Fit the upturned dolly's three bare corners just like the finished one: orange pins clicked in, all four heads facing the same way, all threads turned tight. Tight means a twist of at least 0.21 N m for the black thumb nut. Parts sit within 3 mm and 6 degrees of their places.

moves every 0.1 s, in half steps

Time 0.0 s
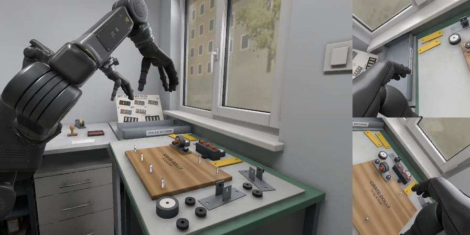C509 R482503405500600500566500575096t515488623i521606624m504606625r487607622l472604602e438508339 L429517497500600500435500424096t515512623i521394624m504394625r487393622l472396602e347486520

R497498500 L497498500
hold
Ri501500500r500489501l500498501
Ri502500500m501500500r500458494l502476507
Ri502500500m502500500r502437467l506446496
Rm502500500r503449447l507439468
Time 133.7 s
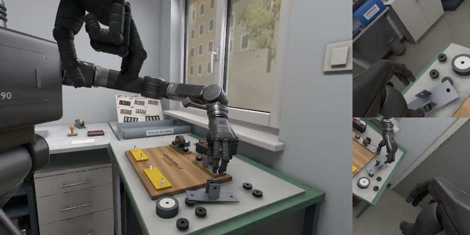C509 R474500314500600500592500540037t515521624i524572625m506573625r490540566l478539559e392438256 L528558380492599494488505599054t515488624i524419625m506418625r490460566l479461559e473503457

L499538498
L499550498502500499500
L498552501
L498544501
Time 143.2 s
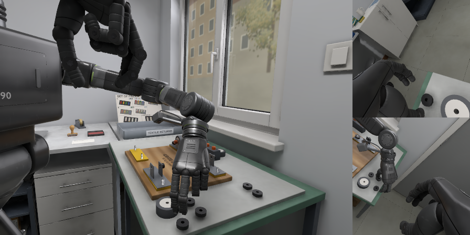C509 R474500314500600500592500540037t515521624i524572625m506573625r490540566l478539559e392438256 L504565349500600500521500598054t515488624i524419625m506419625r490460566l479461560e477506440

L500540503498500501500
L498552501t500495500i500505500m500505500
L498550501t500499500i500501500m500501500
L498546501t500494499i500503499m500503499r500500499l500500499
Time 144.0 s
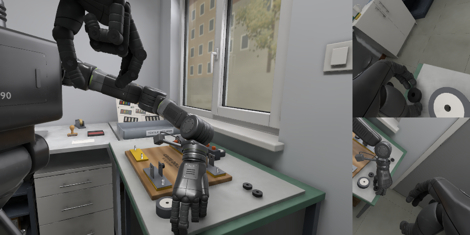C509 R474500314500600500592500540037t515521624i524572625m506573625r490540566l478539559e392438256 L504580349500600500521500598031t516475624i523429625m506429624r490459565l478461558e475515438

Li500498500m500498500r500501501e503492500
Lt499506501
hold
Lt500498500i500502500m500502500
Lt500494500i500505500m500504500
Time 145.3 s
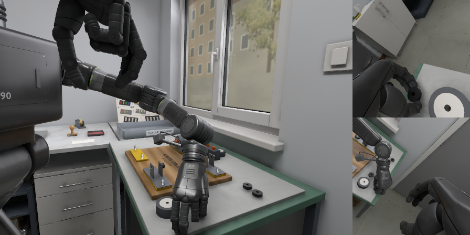C509 R474500314500600500592500540037t515521624i524572625m506573625r490540566l478539559e392438256 L504580349500600500521500598025t515474625i524434626m506434625r490460566l478461560e476514438

Lt502482495i499508498m500505498r500500497
Lt501487497i499506498m500504498l501500497
Lt501488497i499507498m500506498r500500497l501500497
Lr500500497
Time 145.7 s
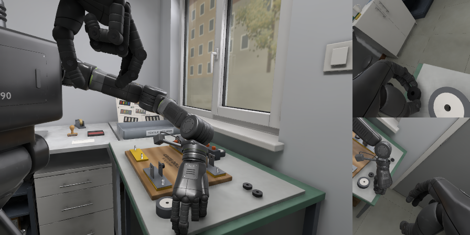C509 R474500314500600500592500540037t515521624i524572625m506573625r490540566l478539559e392438256 L504580349500600500521500598023t515471624i524434625m506434625r490460563l479461556e476514438

Lt501487497r500500497l500500498
L498494501r500500497l500500498
L498490501i499508498l500500498
L500478503500498500500t501486496r500500497l500499498
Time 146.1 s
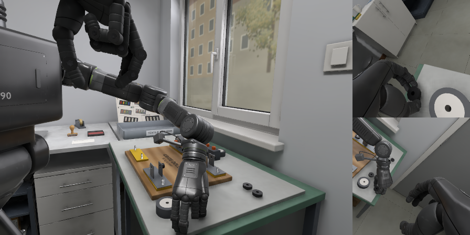C509 R474500314500600500592500540037t515521624i524572625m506573625r490540566l478539559e392438256 L504579349500600500521500598022t515471624i524434625m506434625r491460559l479461554e476514438

L498466507l500499498
L491450521500492500500m500507498r499499498l500499498
L484440537500484500500t501485496
L477440556500478500500m500507497l500499499
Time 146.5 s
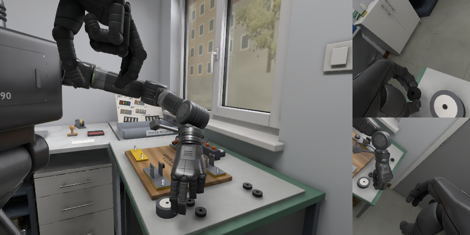C509 R474500314500600500592500540037t515521624i524572625m506573625r490540566l478539559e392438256 L503569354500600500513500599022t515471624i524434625m506434625r490459557l479459552e476509445

L470448573500476500500t502484496i499509498r500499499e481458591
L464468587500474500500t502483495i499509497m500508497l500499499e468464601
L459484596500474500500r500498499e457474603
L457502598500474500500e447486601
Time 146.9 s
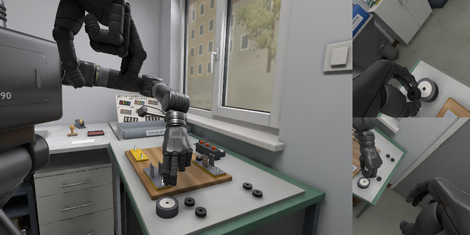C509 R474500314500600500592500540037t515521624i524572625m506573625r490540566l478539559e392438256 L495563373500600500494500600022t515471624i524435625m507434625r490458556l478458551e470501466

L462508588500476500500e447490585
L469514569500482503500
L480512547500486503500
L488508523
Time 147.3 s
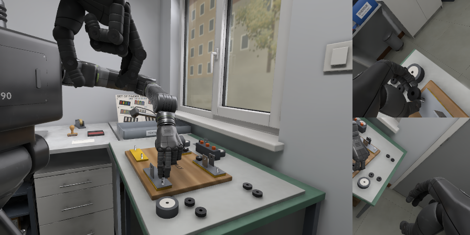C509 R474500315500600500592500540037t515521624i524572625m506573625r490540566l478539559e392439256 L490566386500600499481501598022t515471624i524435625m507434625r490457556l478458551e461500480

L497502508
hold
hold
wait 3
L500498497
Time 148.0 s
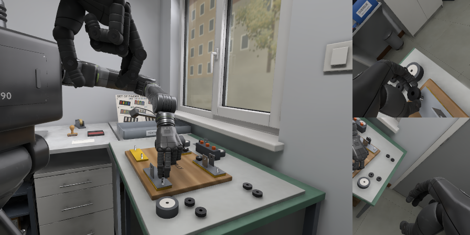C509 R474500314500600500592500540037t515521624i524572625m506573625r490540566l478539559e392439256 L490566386499600499481500598022t515471624i524435625m507434625r490457556l478458551e460500481

hold
L500498500
L498498501
hold
L498502501500500497500
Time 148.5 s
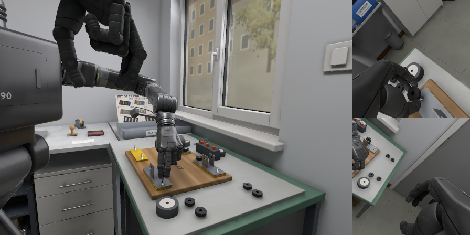C509 R474500314500600500592500540037t515521624i524572625m506573625r490540566l478539559e392439256 L490566386499600499481500598022t515471624i524435625m507434625r490457556l478458551e460500480

L498508504502500496500
L497512505502500496500t503483495m499508497
L497514503500500497500
L497516503
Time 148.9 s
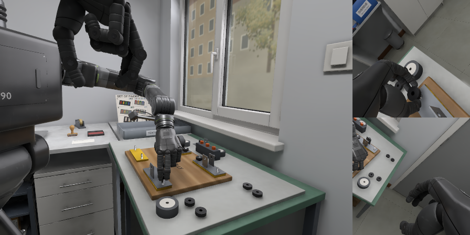C509 R474500314500600500592500540037t515521624i524572625m506573625r490540566l478539559e392439256 L490568386502600500481500598022t516471624i524435625m506434625r490457556l478458551e460501481

L498520501
L500518500500516500500
L500510500502544499500
L501502502502564499500
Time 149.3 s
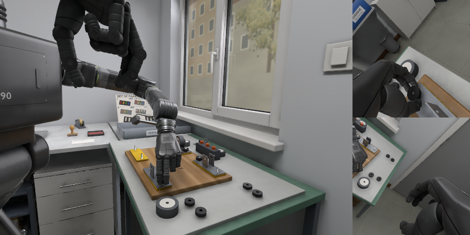C509 R474500314500600500592500540037t515521624i524572625m506573625r490540566l478539559e392439256 L490572386503600500495500600022t517471624i524434625m506435625r490457556l478458551e461503479

L498500501500572500500
L498500501498558501500
L497500500498530501500
hold
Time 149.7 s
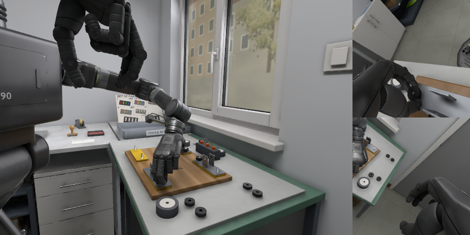C509 R475500314500600500592500540037t515521624i524572625m506573625r490540566l478539559e392439256 L490572386502600498532501595022t517471624i524434625m506435625r490457556l478458551e464505474

Lt499483495
hold
Lt500491498i499505499m500503499
L498498501t501500500i500499500m500501500
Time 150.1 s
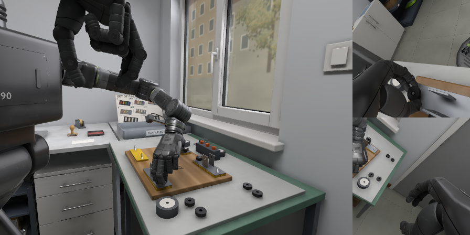C509 R474500314500600500592500540037t515521624i524572625m506573625r490540566l478539559e392439256 L490571386502600499532501595023t516472625i524434625m506435625r490457556l478458551e464505474

Lt501501500m500499500
L497500500t501501500i500498500m500498500
L497500497501502502500t500502500i500498500m500498500
L496500493t500502500i500497500m500497500
L497498490t499509500i500492500m500492500r500500503l500501503
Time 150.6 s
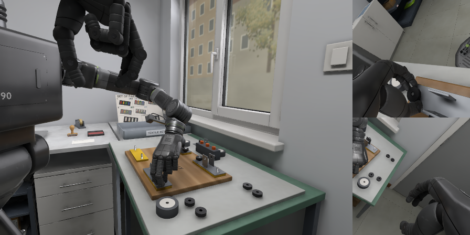C509 R474500314500600500592500540037t515521624i524572625m506573625r490540566l478539559e392439256 L490572386501600499533500594029t517475625i524431625m506432625r490457556l478458551e464505473

L495500488t499516499i500487500m500487500r500501504
L494500487501500502500t498522498i500483500m500483500r500502507l501502506
L494500487t499519499i500483500m500482500
L495500488501500502500t499510500r500500503l500500503e508492491
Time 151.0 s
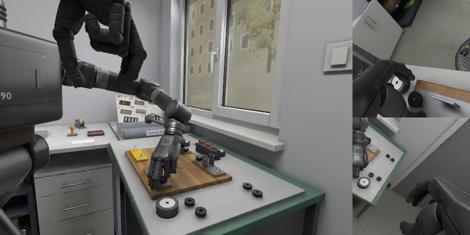C509 R474500314500600500592500540037t515521624i524572625m506573625r490540566l478539559e392439256 L489572383500600500533500594068t515497624i524413625m506414625r490459563l479461556e466506471

L495500488501500502500r500500502l500500502e508494488
L495498491t500499500r500500502l500500502
L496500495t500499500
Lr500500502
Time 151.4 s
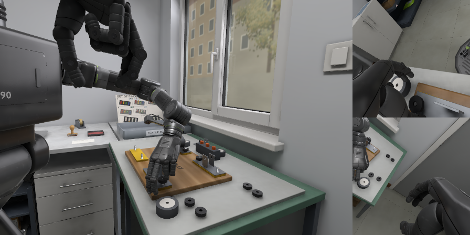C509 R474500314500600500592500540037t515521624i524572625m506573625r490540566l478539559e392438256 L488572381499600501533500594077t515499624i524407625m506408625r490459565l478460559e467505470

hold
hold
L498496494
L497494487499500498500
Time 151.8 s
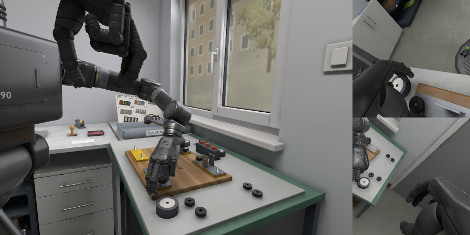C509 R474500314500600500592500540037t515521624i524572625m506573625r490540566l478539559e392438256 L488572381500600500533500594077t515499624i524407625m506408625r490459566l478460559e467505469

L508494475
L518496469
L510498462t500497501
L493498458
